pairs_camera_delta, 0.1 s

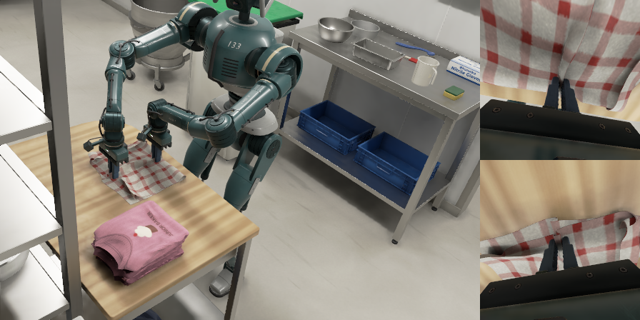R -436 47 1686, -14 81 57, -68 -50 53, 11. L -308 -8 1795, -14 80 59, -69 -50 52, 7. Base. Camera 1892, 14 -80 -58

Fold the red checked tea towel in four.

R: position x=-1 y=+2 z=+3 rotation rx=-2.0 ry=+1.2 rz=-2.2 grip=-5 | L: position x=+0 y=+2 z=+2 rotation rx=+0.2 ry=+0.1 rz=-0.1 grip=+1
